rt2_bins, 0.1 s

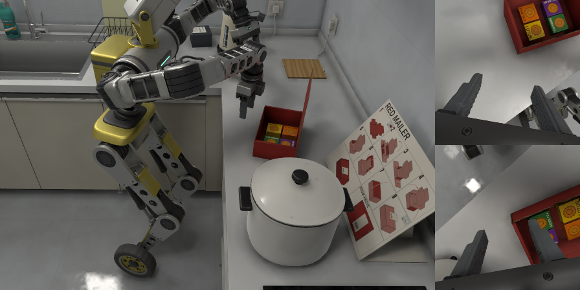R 414 -37 198, -3 3 -100, 16 99 3, 57. L 362 268 238, 41 -18 -90, -48 -88 -5, 68. Base. Camera 597 -1044 896, -21 74 -64, 96 29 2

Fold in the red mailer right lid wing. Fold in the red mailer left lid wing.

0 136 124 129 131 131 115 103 128 128 128 128 128 128 97 128 128 128
